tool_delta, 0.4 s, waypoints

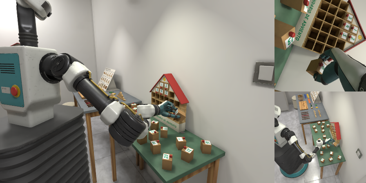R 231 349 832, 95 27 -13, 17 -12 98, 40, tips 15 19 124, 23 74 126, 6 74 125, -10 42 56, -22 42 51. Base. Camera 506, 0 24 97, 100 2 0

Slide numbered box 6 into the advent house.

R477570428457468487485t502518496i499490499m500493498r500500500l500500500 B500500500
